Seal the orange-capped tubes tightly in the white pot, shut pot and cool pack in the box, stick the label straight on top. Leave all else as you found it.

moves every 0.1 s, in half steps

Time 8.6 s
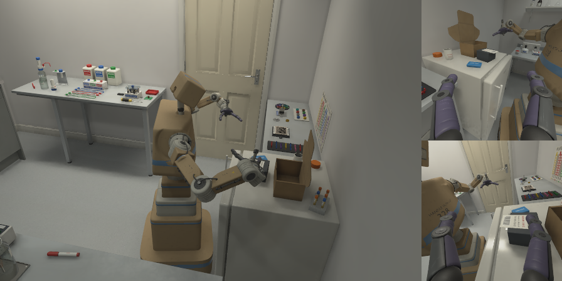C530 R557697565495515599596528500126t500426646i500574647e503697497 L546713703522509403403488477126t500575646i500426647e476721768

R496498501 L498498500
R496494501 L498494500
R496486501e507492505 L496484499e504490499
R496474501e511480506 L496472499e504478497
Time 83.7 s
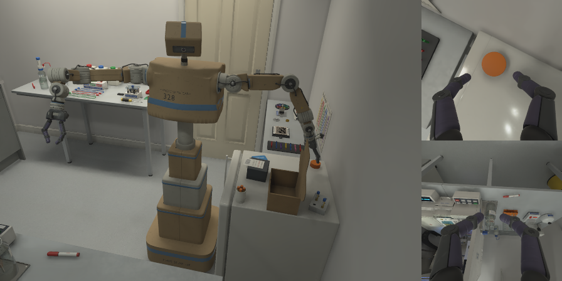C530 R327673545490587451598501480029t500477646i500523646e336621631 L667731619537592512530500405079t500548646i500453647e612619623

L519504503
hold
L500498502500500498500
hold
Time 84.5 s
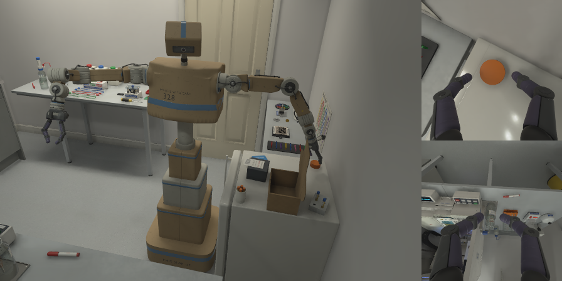C530 R327673546490587451598501480029t500477646i500523646e336621631 L670733619540591513531500405072t500545646i500456647e612623621

L509536503t500496500i500505500
L507538503t500496500i500505500
L507530505t500496500i500505500
L505516503t500495500i500505500
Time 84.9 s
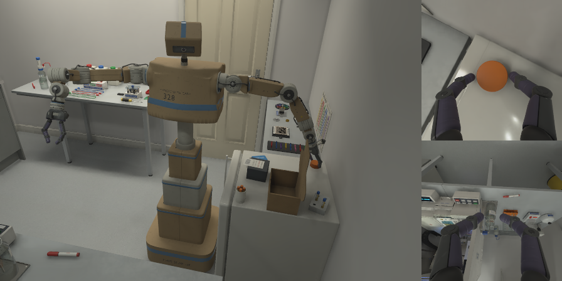C530 R327673546490587451598501480029t500477646i500523646e336621631 L672740619540591513531500405062t500540646i500461647e612631619

L500508502t500495500i500505500
Lt500495500i500505500
Lt500495500i500505500
Lt500494499i500509499
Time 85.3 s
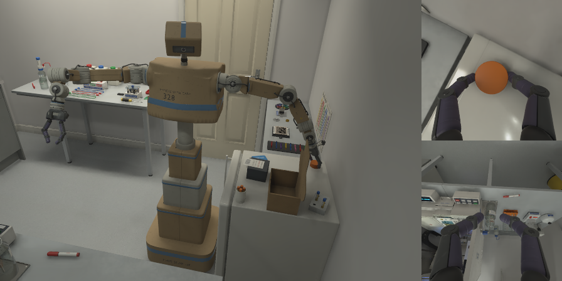C530 R327673546490587451598501480029t500477646i500523646e336621631 L672742619540591513531500405054t500535646i500465647e611633618

Lt500482495i500528492
Lt500470490i500543482
L500496502t500467488i500547479
L498490502t500466487i500548478
L496480503t500467488
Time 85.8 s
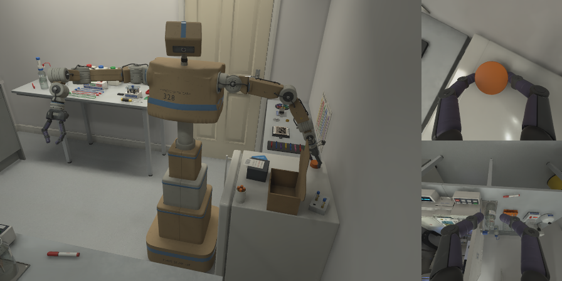C530 R327673546490587451598501480029t500477646i500523646e336621631 L672741619540591513531500405050t500533645i500467646e611632619

L490464500
L477452496502498500500
L451450488506496501500
L424452483509494505500
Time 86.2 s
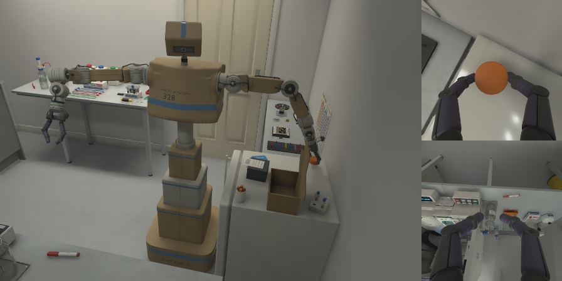C530 R327673546490587451598501480029t500477646i500523646e336621631 L669734619540590514532501405050t500533645i500466646e612623621

L407460478509492505500e499460516
L394464476511492506500e498474514
L392468474511498506500
L394468474509506506500
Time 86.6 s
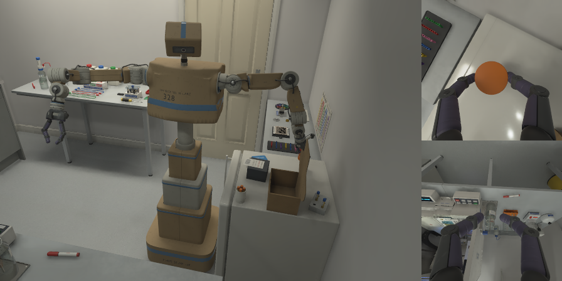C530 R327673546490587451598501480029t500477646i500523646e336622631 L650727614537590522535508407050t500533645i500466646e612616624

L393470470502524510500
L394468466497546515500
L396468463491566520500
L398470461486578523500
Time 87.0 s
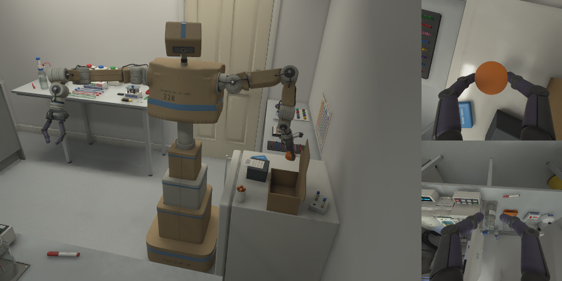C530 R327673546490587451598501480029t500477646i500523646e336622631 L626720606534594511506510401050t500533645i500467646e611609628

L400470461484584523500e490458546
L399470459484586523500e490466548
L400476453485582521500
L403482446487576519500
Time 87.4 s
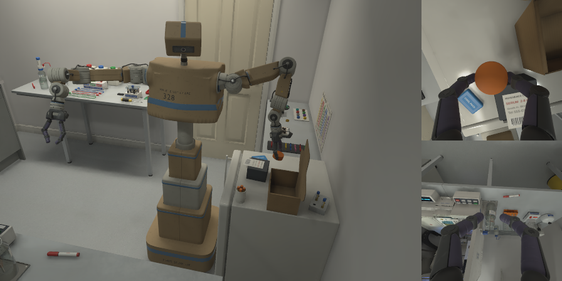C530 R327673546490587451598500480029t500477646i500523646e336621631 L605715597519597486449497414050t500533645i500467646e609602636

L410490437488566514500
L413496430490560512500
L414502428491554508500
L418502427493550505500
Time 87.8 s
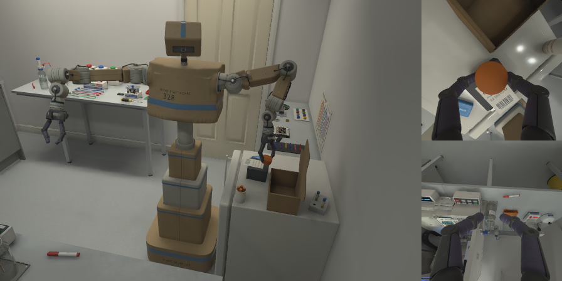C530 R327673546490587451598500480029t500477646i500523646e336621631 L589714585504597476421488440050t500533645i500466646e611607631

L418504425493550505500
L417502423493550505500
L415500423492548503500
L418498425490546500500
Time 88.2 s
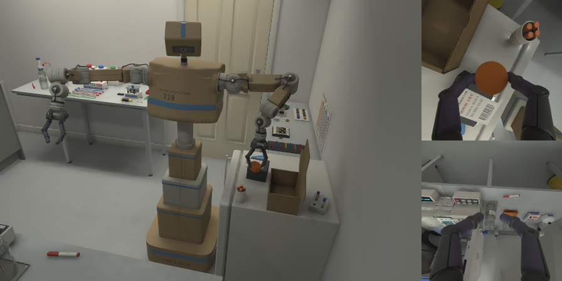C530 R327673546490587451598501480029t500477646i500523646e336621631 L569715567490596472404483476050t500533645i500466646e612621619

L415494423487540494500
L416488427486534490500
L416482425485530486500
L416480427485526484500e437564395
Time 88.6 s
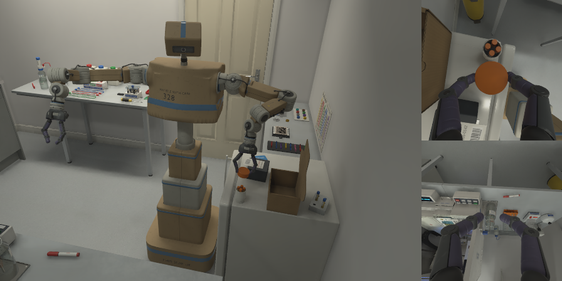C530 R327673546490587451598501480029t500477646i500523646e336621631 L552713551487594467401488503050t500533645i500466646e605638602

L421482431483524485500e432534400
L430482437485522486500e434508412
L447486454488516490500e448496436
L469490473493510493500e464490460
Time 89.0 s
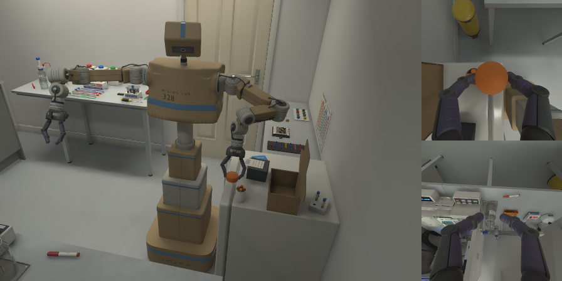C530 R327673545490587451598501480029t500477646i500523646e336621631 L538710539490591460402497518050t500533645i500467646e593642585

L486494490e480492479
L496496499498502498500
hold
hold
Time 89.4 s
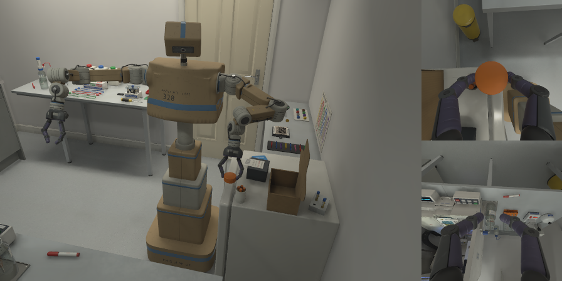C530 R327673546490587451598500480029t500477646i500523646e336621632 L535710536491590458402500521050t500533645i500467646e591641582

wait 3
L503498504
hold
L502498502
hold
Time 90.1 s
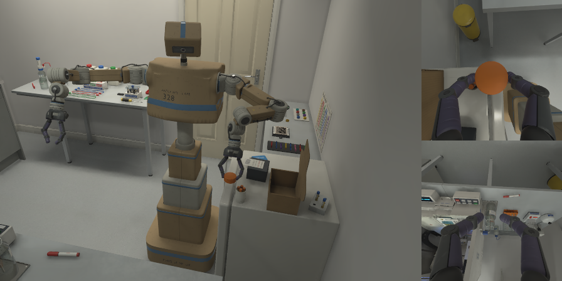C530 R327673546490587451598500480029t500477646i500523646e336621631 L536710536491590458402500521050t500533645i500467646e591641583

hold
B501499502
B503497508
B507494518
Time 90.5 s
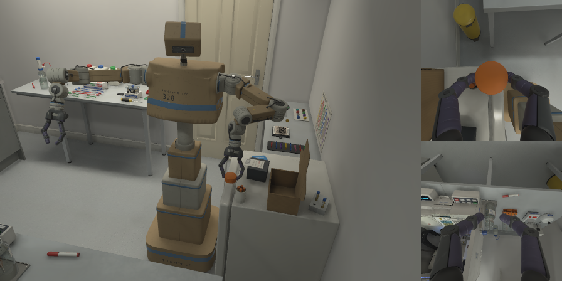C530 R327673543491587451598500482029t500477646i500523646e336621630 L537710537492590458402500520050t500533645i500467646e591641583

B511491528
B514487538
B517484546
B521481556
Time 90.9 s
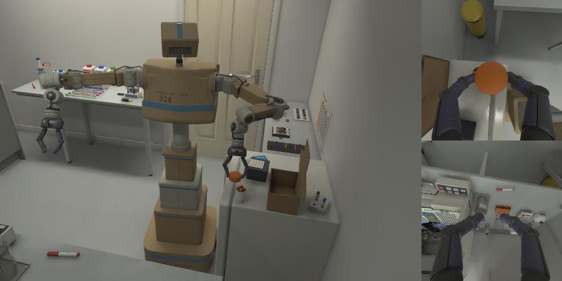C530 R334673522496587450600500493029t500477646i500523646e333621611 L543710540497590457400500508050t500533645i500467646e591641591

B525480562
B528478570
B529476574
B530474578
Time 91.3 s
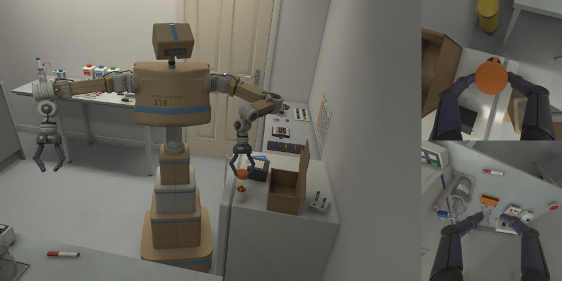C530 R352673487506587451599500513029t500477646i500523646e333621577 L553710546505590458401500488050t500533645i500467646e590641606

B533473584
B534473584
B534473585
B534472586
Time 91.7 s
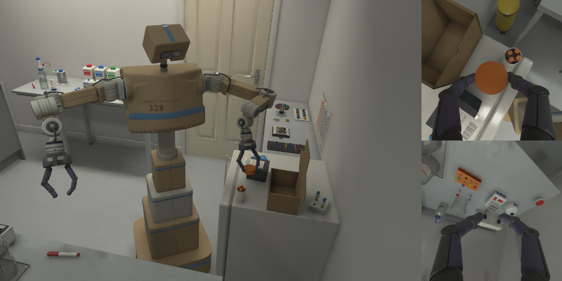C530 R382673451518587454593500537029t500477646i500523646e342621534 L562710557515590460406500465050t500533645i500467646e585641623

B534472586
B534473584
B532474581
B529476573
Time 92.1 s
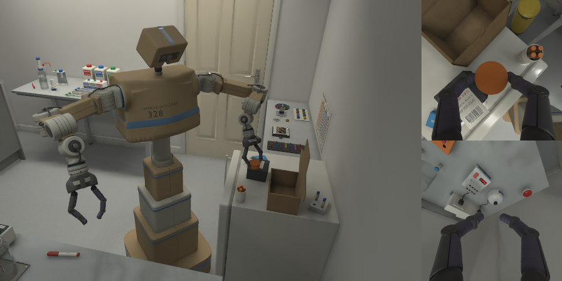C530 R414673426527587458583500555029t500477646i500523646e361621494 L569710567523590464416500446050t500533645i500467646e576641639

B527478568
B525480563
B521482554
B517484546
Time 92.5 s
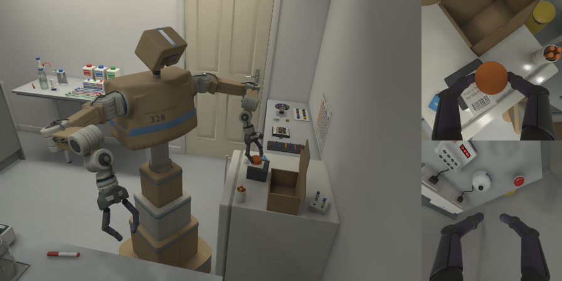C530 R446673411534587464572500569029t500477646i500523646e381621468 L573710578529590469427500432050t500533645i500467646e566641650

B514488537
B511491528
B507494518
B503497509
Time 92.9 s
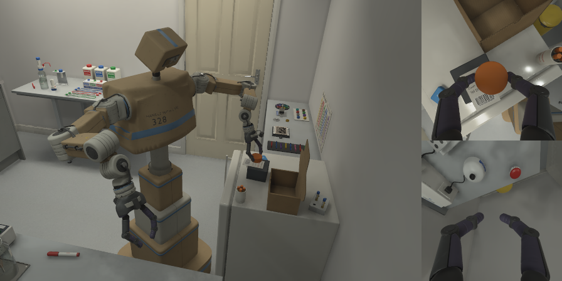C530 R462673406537587467566500575029t500477646i500523646e392621457 L574710583532590472433500425050t500533645i500467646e561641654

hold
hold
hold
hold
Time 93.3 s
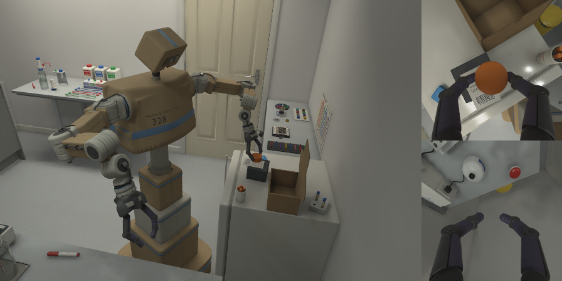C530 R462673406538587467566500575029t500477646i500523646e392621457 L574710583532590472433500425050t500533645i500467646e561641654

L494496491500502500500
L488494478500504500500e507498472
L476490455500508500500e515486449
L466488435500510500500e519474426
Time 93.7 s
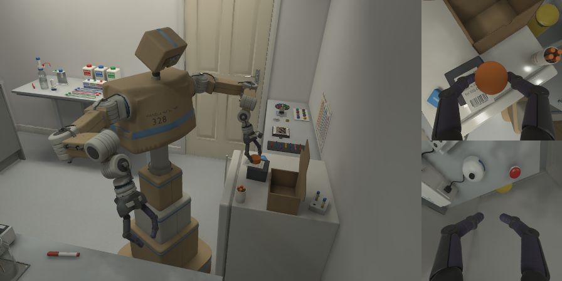C530 R462673406537587467566501575029t500477646i500523646e392621457 L571709577531590471431500428050t500533645i500467646e562640649

L460488420500512500500e516470406
L456490410500514500500e510462397
L456500410500514502500e502460396
L456510412500514502500e495466399
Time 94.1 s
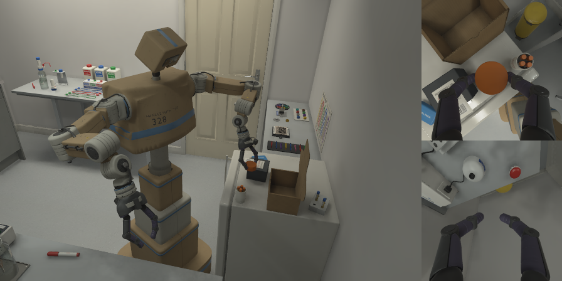C530 R462673406537587467566500575029t500477646i500523646e392621457 L563708561528591469425500434050t500533645i500467646e564632629

L457522414500514500500e487492405
L459530418498516500500e479514416
L463534425498514500500e480528432
L466532435498512500500
